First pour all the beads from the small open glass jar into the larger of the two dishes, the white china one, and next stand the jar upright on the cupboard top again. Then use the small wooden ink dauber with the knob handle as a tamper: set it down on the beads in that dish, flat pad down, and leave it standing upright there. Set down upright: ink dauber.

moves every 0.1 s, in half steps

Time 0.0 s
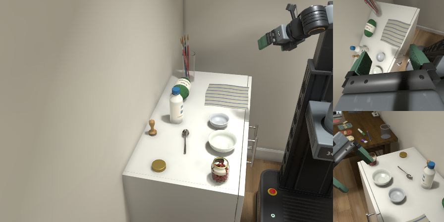C536 R591616512462567564592522532094e694574473

hold
R494504492504498501500
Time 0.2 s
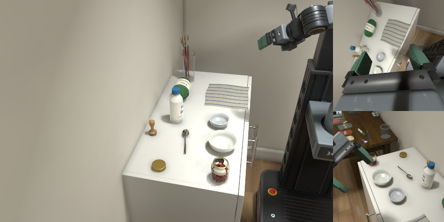C536 R591616512462567564592523532094e694574473

R484508478510494503500
R470518457513486500500
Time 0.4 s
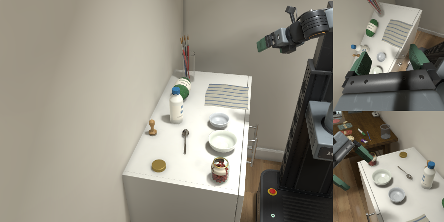C536 R589618509459564565591522536094e693574475

R456530435514478496500
R450538421514474494500
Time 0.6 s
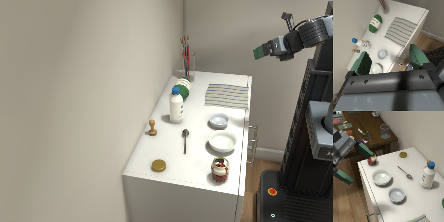C536 R585620503456562565589519542094e689572479

R452540415514474494500
R454540416512474495500
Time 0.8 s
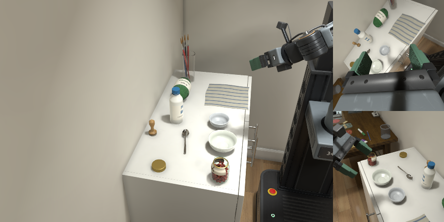C536 R578626491450558564583513554094e682570481

R456540416512474495500
R460542416512476495500
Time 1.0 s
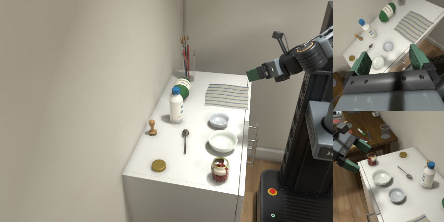C536 R573630482445556561578509562094e674568481

R461544414513476498500
R463544414513476500500
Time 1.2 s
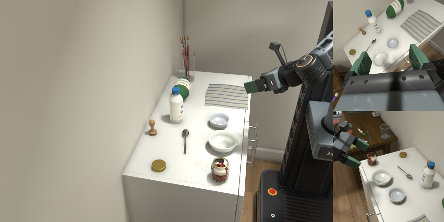C536 R568635473440553559572505569094e666567478

R465546413512476502500
R467546414511476504500
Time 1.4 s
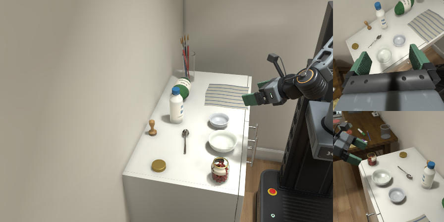C536 R565640463434550556566502575094e658567474

R469548412511478504500
R471550413509478505500
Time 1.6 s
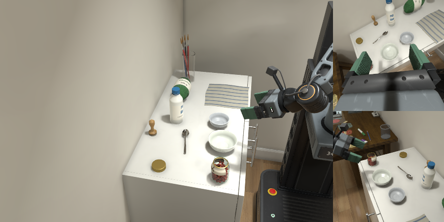C536 R561645453429546553559499581094e651568468

R473552416508478507500
R474554418506478508500
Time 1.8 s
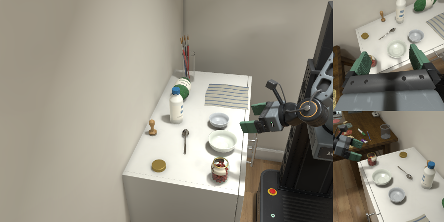C536 R558651444423543548553498585094e644570461

R474558418503478509500
R475562421501478511500
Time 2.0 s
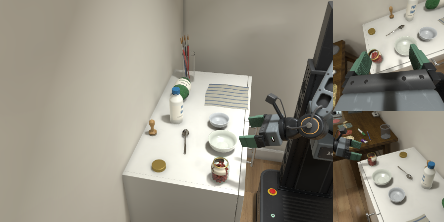C536 R555657435418539542546499589094e638574454

R475568427501480511500
R472568443502486507500
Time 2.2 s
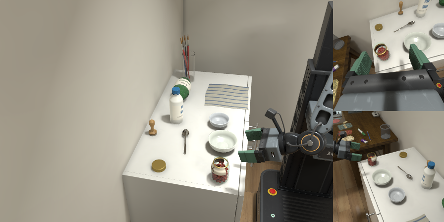C536 R552665427414535537539500592094e632579446

R469564465501492504500
R473550485
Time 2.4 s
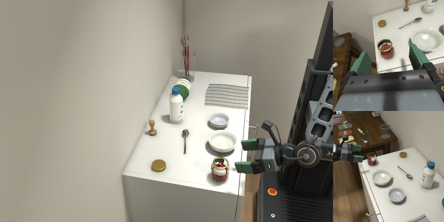C536 R549670424413534535538500593094e627584441

R482530498
R491516503
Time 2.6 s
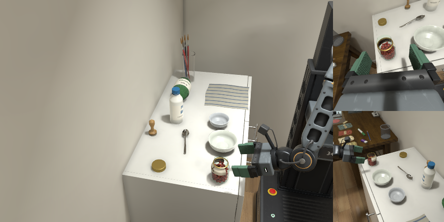C536 R547674424413534535537500593094e625587439

R495506503
hold
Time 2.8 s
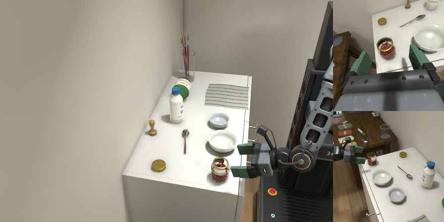C536 R547675424413534535537500593094e624587439

hold
R498502499
R484510499
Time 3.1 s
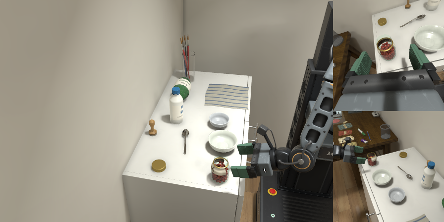C536 R547675424413534535537500593094e624587439

R468520500500500500497
R458532507
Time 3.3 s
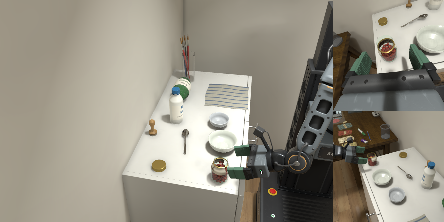C536 R543677424413534535537500593094e621589438

R455540511500500500493
R458536512
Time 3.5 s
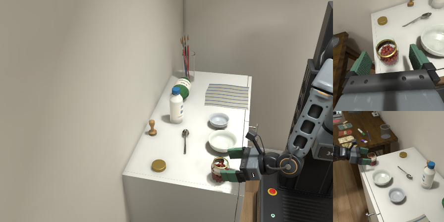C536 R539680425413534535537500593094e617593437

R467524510500500500494
R476514509
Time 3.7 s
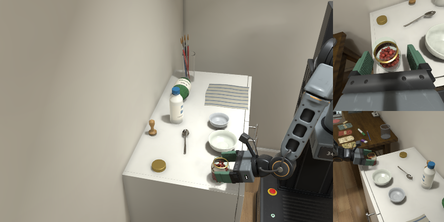C536 R534684427413534535538500593084e614596437

R486508506
hold
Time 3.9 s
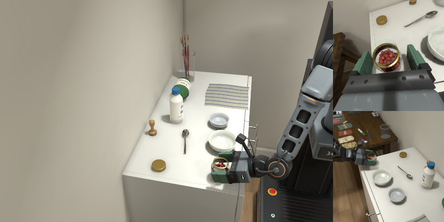C536 R532685428413534535538500593084e612597438

hold
R501500498500500500463
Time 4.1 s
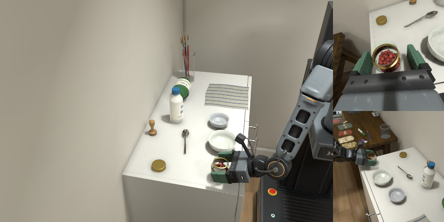C536 R532685428413534535538500593084e612597438

hold
hold
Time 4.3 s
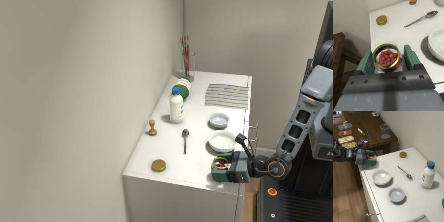C536 R532685428413534535538500593066e612597438

hold
hold
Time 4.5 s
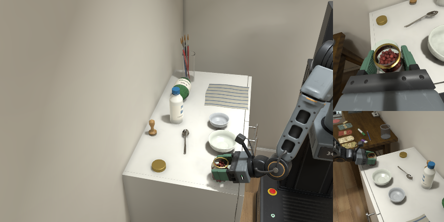C536 R532685427413534535538500593058e612597438

hold
hold
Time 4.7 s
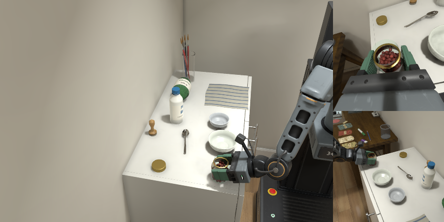C536 R532685428413534535538500593058e612597438

hold
R501486503
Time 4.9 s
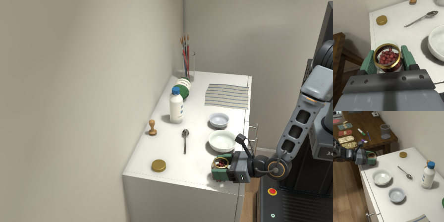C536 R532685428413534535538500593058e612597438

R503468505499500497500
R515446518495506488500
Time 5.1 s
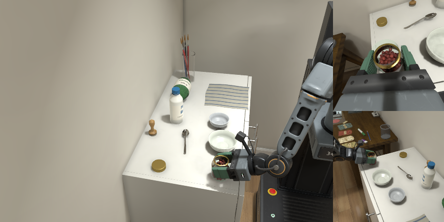C536 R532683428413534535537500593058e614595439

R530438531492510480500
R541448543489512475500
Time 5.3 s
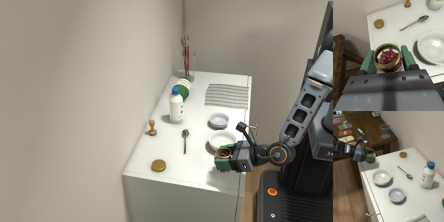C536 R536675431417542537541500591058e619588444

R543468548488514473500
R543482548486516472500
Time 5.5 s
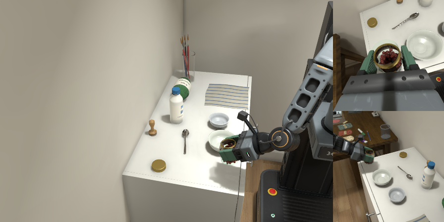C536 R541672437424552539545500589058e624582449

R544490546486516472500
R543496543486514472500
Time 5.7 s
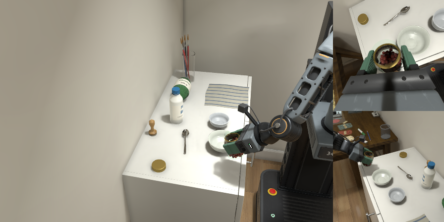C536 R546671442432562539551500586058e628578453

R541498541484514472500
R538502538482514471500
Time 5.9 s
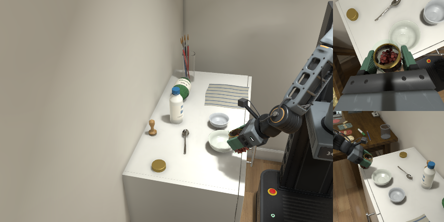C536 R550670446441571538555500584058e631575457

R534506532481514473500
R529510526481514473500
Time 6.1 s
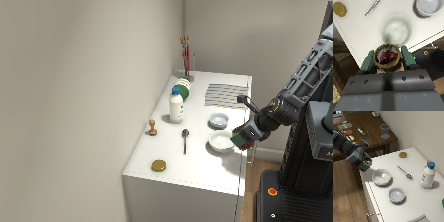C536 R554671450451580536559500581058e633574461

R525512521481512475500
R515512513485508481500
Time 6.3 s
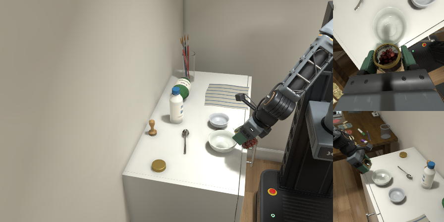C536 R557672452459585533562500578058e634573463

R508510507490506486500
R504506501494504492500
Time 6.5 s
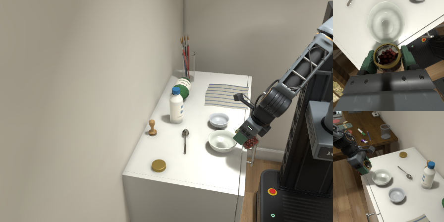C536 R558674453467590528565500576058e633573463

hold
hold
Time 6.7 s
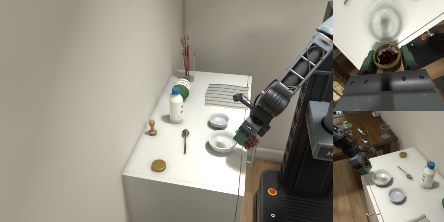C536 R558674453468591528565500576058e633573464

hold
hold
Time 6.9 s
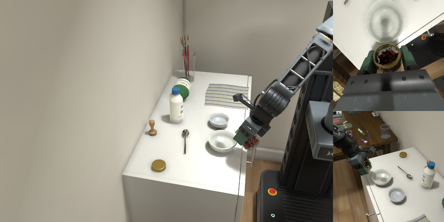C536 R558674453468591528565500576058e633573463

hold
R499500496494502494500
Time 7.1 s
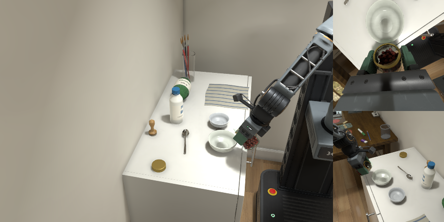C536 R558674453468591528565500576058e633573463

R500500494489506488500
R500502494485510482500
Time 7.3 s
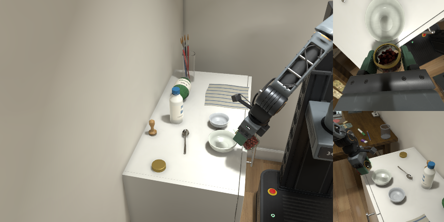C536 R558675452472593524567500575058e632574464

R499504491480512477500
R497506491476512476500
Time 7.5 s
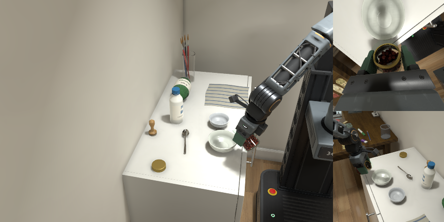C536 R558675451482597518570500571058e630575464

R496508492474512475500
R494510492476512477500
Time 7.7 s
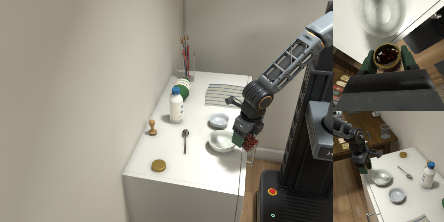C536 R558676450492599509573500568058e627576465

R494512492476514477500
R494512494474514477500
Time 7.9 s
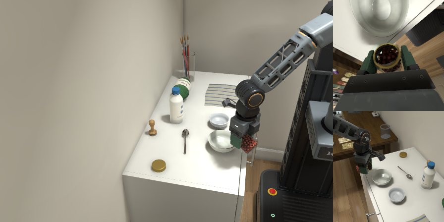C536 R557678449500600500577500564058e623578466

R490510497473512479500
R490508497473512479500
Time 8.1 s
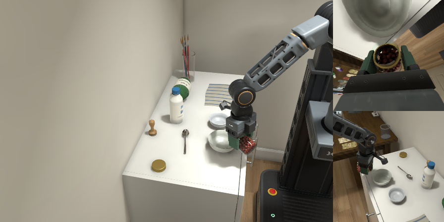C536 R556679449508599489579500561058e619580467

R492506498473514481500
R492504499471514480500
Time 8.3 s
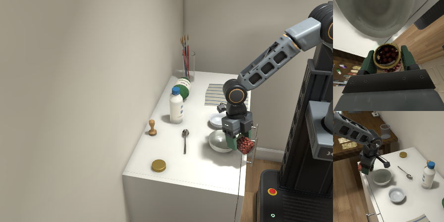C536 R555680448515596478583500556058e616582469

R489500501473512481500
R489498501474510483500
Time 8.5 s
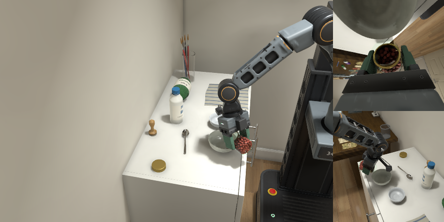C536 R554680448521592467585500553058e612585471

R491498501475510486500
R493496502479510487500
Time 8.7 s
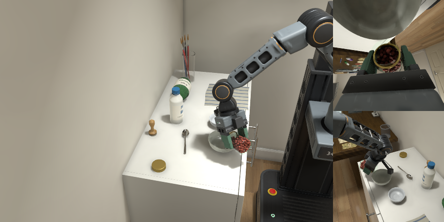C536 R553680448524587457587500549058e609587473

R493494502480510489500
R493492502480508489500
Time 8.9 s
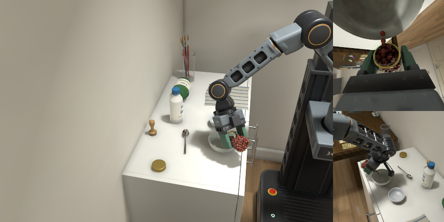C536 R552679449526584452588500547058e608588475

R495490503482508490500
R494490504482508492500
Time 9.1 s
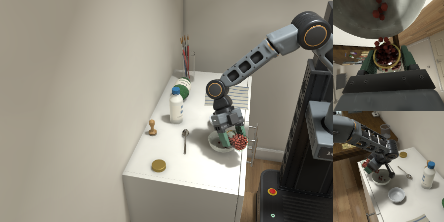C536 R552678449528578443590500543058e606590476

R492488504482508492500
R492488504482508492500
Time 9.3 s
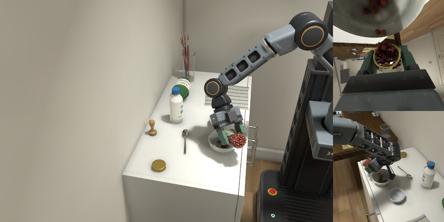C536 R551677449528574438591500541058e605591478

R494488504482506492500
R494484506482506492500
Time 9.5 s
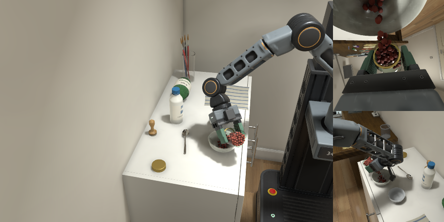C536 R550675450528567431592500538058e604592479

R494484506482508492500
R494484504482508492500
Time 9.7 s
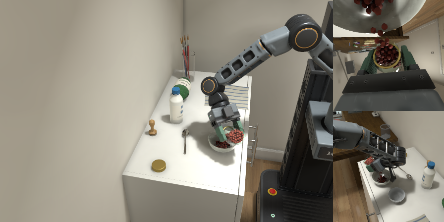C536 R549674451528561426593500536058e603593481

R494482506482508492500
R494482506481508494500
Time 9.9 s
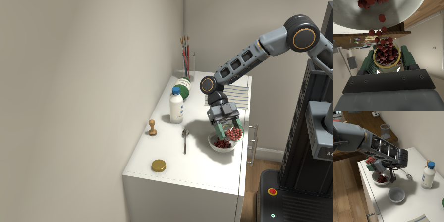C536 R549672451528555421594500533058e602594482

R494482506481508494500
R494480506481508494500
